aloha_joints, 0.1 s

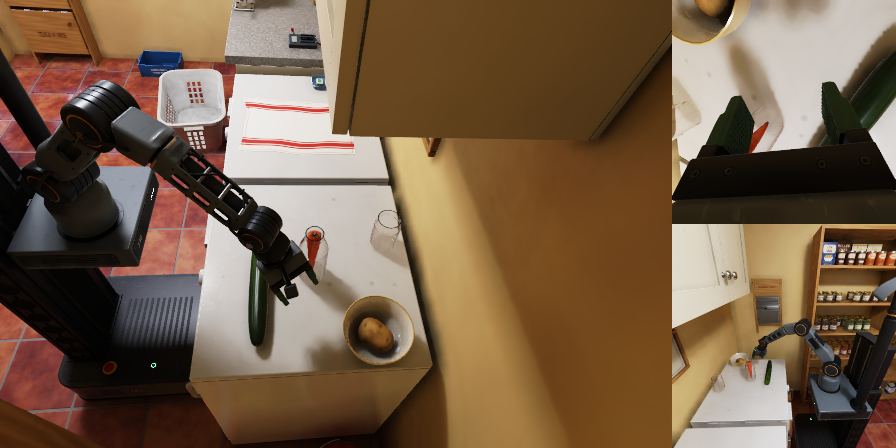R joints 26 36 90 -2 28 39, 592 -259 137, 40 -21 -89, -83 -49 -26, 69. Torso joints 524. Camera 566 -699 941, 13 61 -79, 99 -9 9
[0.447, 0.624, 1.563, -0.032, 0.490, 0.672, 0.74, 0.524]

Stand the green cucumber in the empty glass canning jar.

[0.464, 0.556, 1.678, 0.045, 0.522, 0.737, 0.74, 0.524]
